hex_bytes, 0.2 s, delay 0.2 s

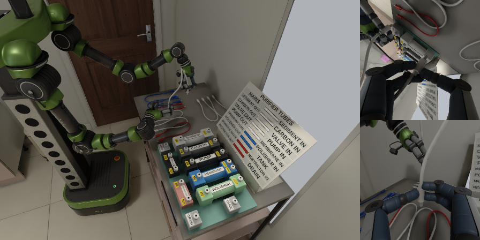R -50 736 882, 72 -1 69, 69 -9 -72, 4, tips 0 -10 125, 12 11 130, -12 12 131. L 56 700 957, 6 67 -74, 71 49 50, 0, tips 0 7 128, 12 -15 132, -12 0 127. Base. Camera 1757, 1 70 72, 100 -1 0

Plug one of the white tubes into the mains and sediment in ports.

7FF8037FE800800800FFF8008008008008008008008008007FE7FF803800800800FFF8008008008008008008008008007E07FA69A
